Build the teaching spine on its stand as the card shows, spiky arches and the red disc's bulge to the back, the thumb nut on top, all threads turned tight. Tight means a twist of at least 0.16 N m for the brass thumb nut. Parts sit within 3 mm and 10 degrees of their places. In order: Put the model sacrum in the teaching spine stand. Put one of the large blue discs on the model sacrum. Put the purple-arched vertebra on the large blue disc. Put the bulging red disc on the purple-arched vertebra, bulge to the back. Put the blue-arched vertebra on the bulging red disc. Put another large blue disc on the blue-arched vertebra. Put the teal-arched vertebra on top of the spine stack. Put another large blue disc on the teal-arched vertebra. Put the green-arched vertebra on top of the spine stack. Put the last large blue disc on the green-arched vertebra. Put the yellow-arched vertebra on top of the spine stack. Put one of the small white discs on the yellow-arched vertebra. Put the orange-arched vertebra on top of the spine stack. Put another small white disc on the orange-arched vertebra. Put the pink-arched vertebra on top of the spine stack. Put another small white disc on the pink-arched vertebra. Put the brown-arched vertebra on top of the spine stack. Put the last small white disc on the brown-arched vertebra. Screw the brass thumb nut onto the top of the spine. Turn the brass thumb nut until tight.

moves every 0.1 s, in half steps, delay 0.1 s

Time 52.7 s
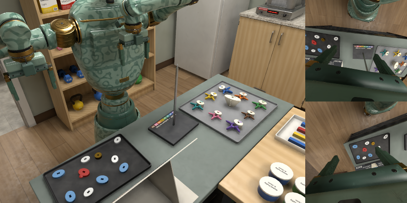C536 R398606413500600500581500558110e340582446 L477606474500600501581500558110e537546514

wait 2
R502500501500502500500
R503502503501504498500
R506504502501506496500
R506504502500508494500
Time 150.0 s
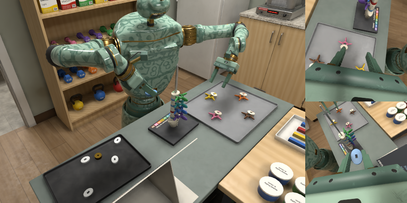C536 R501613435559574531547500412033e408588456 L579654501451578461437500578061e623612593

R562426575501456498500 L527562601496534507500
R557434567501460498500 L520554593496528507500
R547444555501466498500 L514544578497522505500e476510557
R532462538501478498500 L509530555498516504500e484510534
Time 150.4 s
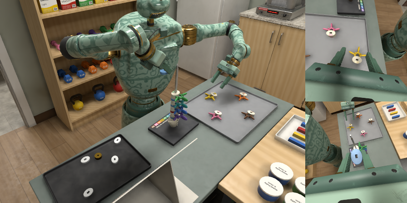C536 R513600449548574548570500429033e424581455 L584665520440573468453501588061e617614610

R514482517501490498500 L504514525
R503494504
hold
hold
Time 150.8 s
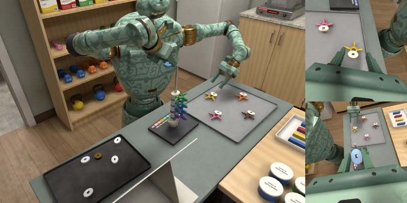C536 R514597451547573550573500432033e427580455 L584667523438573470456500590061e616615611

R508500511
R516500520
R525502530
R528502531
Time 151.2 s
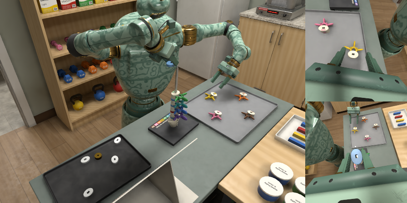C536 R518598455546573550573500432033e428580455 L584667523439573470456500590061e616615611

R527502530
R521502525
R512506516
R505508507
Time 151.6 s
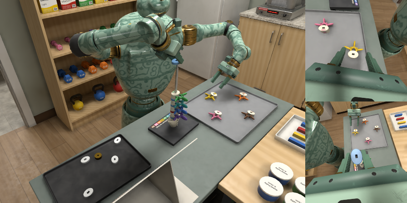C536 R522599460547573550573500432033e430580454 L584667523439573470456500590061e616615611

R502510505
R502512505
R501512503
R497510501
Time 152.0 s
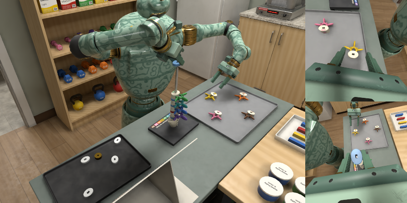C536 R523601460547573550573500432033e430581454 L584667523439573470456500590061e616615611

R497506501e497498501
Re501492503
hold
hold
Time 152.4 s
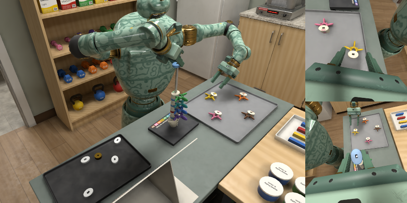C536 R523602460547573550573500432033e430581454 L584667523439573470456500590061e616615611

R500510500 L495514497500498500500
R500526500 L489532494500494500500
R498548499 L489544492500494500500
R498568499 L490546493500494500500
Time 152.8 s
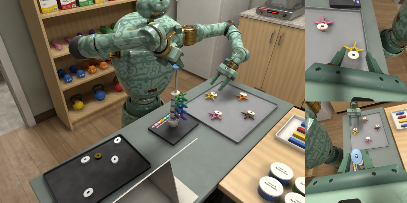C536 R523608460547573550573500432033e429583453 L583673522439573468454500589061e617615610

R498590499 L492544493
R498600499 L493538496
R499592502 L496530498500498500500
R500574500499502502500 L497522501
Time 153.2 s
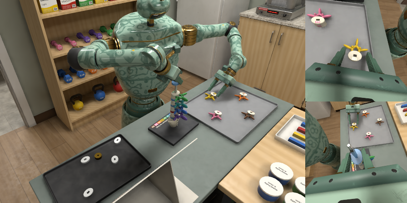C536 R523627460547573550574500432033e426593450 L582682521440573467452499588061e618616607

R497552501e497516496 L499512502
R497530501 L499506502499500497474
R500514500
R500506500 L500500500500500500500
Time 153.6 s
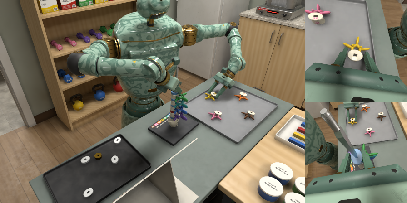C536 R523634460547573550573500432033e426596449 L581684521441573467452500588042e618616606

hold
hold
hold
R500504500500500500511 L500500500500500500490
hold
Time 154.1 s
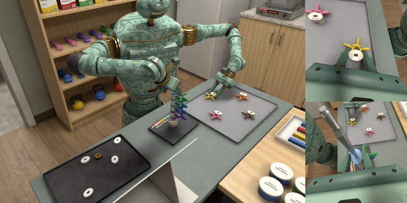C536 R523635460547573550573500432038e425596449 L581684521440573467452500588042e619616606

hold
R499498502
R495490497 L498490499
R485476485 L499472497
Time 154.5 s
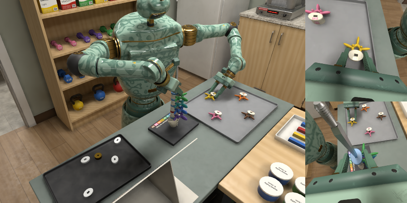C536 R522635460547573550573500432044e425596449 L581683521440573467452500588042e618616606

R473462474 L498450487
R464454467500502500500 L496432473501498498500
R452458454500508500500 L493424455501496498500
R443468442503516499500 L487422436500494500500
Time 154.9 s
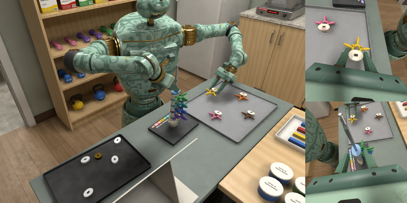C536 R515626452548573549571500430044e420594451 L581670515441574467450500587042e619615604

R431484430504524497511 L480420419500490500500
R422502421504532497500e427510522 L475420411498486499500
R416520416502538496500 L470422409497482501500
R417532414501540498500 L466426408497476501500e515470417
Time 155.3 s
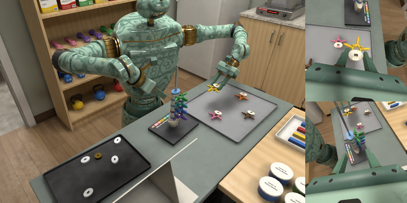C536 R500626436560571538554500416055e406596455 L576654497445574462443500582042e624612589

R419542415500542500500 L461428408497472501500
R423548415500542500500 L458426409497468501500
R424554418499542502500 L456426410496462503500
R424558418499544502500 L457424411496458503500
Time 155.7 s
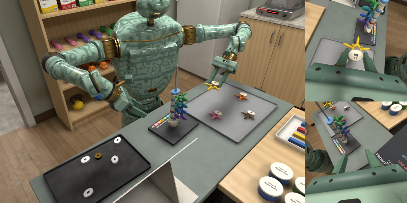C536 R484636418569570519526500403055e395602460 L567639478455574450426499567042e625604570

R423560419499544502500 L457420415497454501500e481438410
R422560421498544504500e474518515 L455416419497450501500e467426409
R422558421500544504500 L456416426497448501500
R420554420499544502500 L457416433497444501500
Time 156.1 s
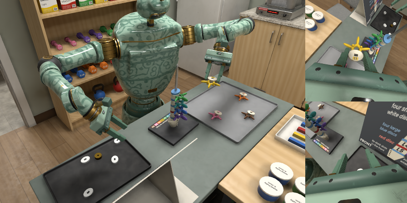C536 R468649401570572496494500400055e388607464 L558622461474573437407499537042e619590551

R419558419499542502500 L456420442498440499500
R419554419499542502500 L456424451498440499500
R422550421499540502500 L456432464498440499500
R425548425499538502500 L455438478498438499500
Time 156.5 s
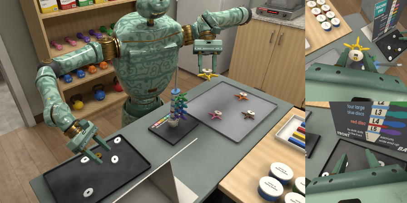C536 R451661384565572476465501406055e388611464 L548606450503573432400499495042e602572535

R433544431499534502500 L452446488500438500500
R443536442499530502500 L449454497500440500500
R463524459499520502500 L445466509500442500500
R485508482 L445474518500444500500
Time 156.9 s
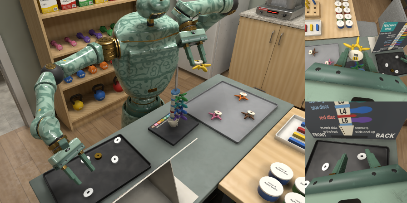C536 R438669371558573464447501416055e391615461 L537597449532573440412500453042e578558527

L447482521500448500500
L452488522500456500500
L465494518500470500500
L485496510
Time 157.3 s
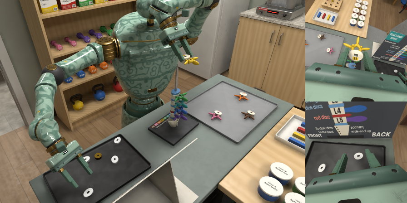C536 R438669371558573463446500416055e391615461 L528594453549573453431500427042e558553524

L498498504
hold
hold
L490502506
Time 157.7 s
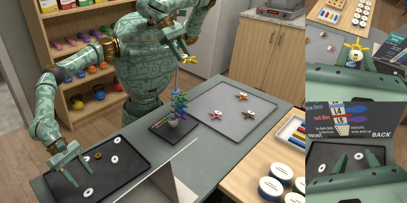C536 R438669371558573463446500416055e391615461 L527594453550573454432500427042e557553524

L482508513500502500500
L476510514
L477510513500502500500
L486510508500502500500
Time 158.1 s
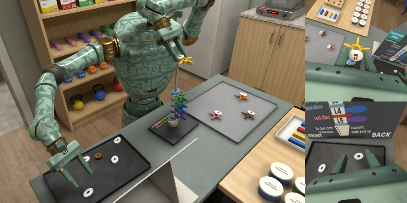C536 R438669371558573463446500416055e391615461 L523596456549573453431500427042e555553524

L495510504
L499512502
L500512500
L500510500
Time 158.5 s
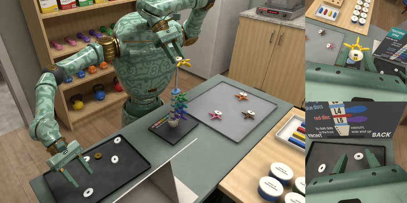C536 R438669371558573463446500416055e391615461 L522599456549573453431500428042e556554523

L500510500
L499506502
hold
hold
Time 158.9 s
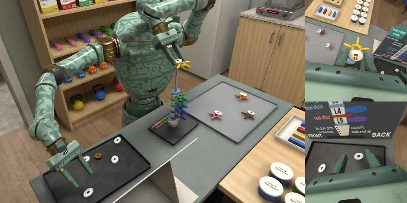C536 R438669371558573463446500416055e391615461 L522600456549573453431500428042e556554522

hold
R503514499 L501510503
R506528497500502500500 L501524503
R507542495 L500546500
R508546493 L500562500
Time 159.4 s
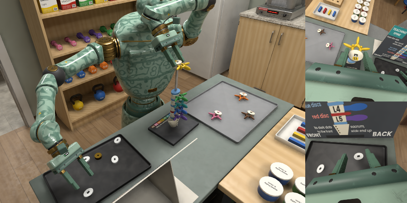C536 R439673370558573463445500416055e393618460 L522604456549573453431500428042e557556520

R509546496 L500582500
R507542495 L499592502
R504532497 L499584502
R503522499 L499572502
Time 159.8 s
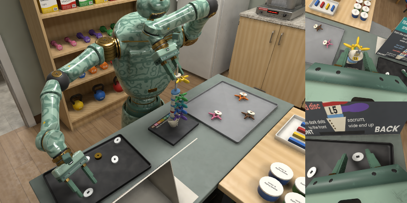C536 R441683369558573463445500416055e397623458 L522622456549573453431500428042e558564514

R503510499 L499548502
R502504501499500502476 L499528502
R499500502 L499512502
L499504502
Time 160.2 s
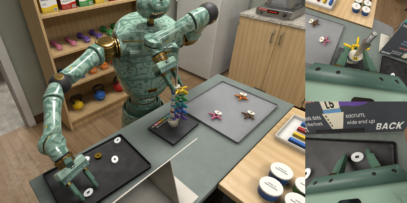C536 R441685369557573463445500416038e397623458 L523631456549573453431500428042e558567511

hold
R500500500
hold
R500498500500500500490
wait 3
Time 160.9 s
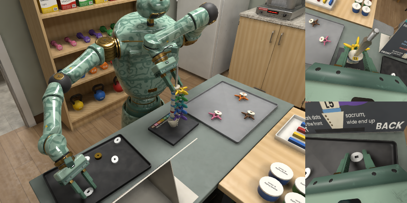C536 R441685369557573463445500416037e398623458 L522631456549573453431500428042e558567511

hold
L500502500500500500518
hold
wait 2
R501488503e497488501 L494490506
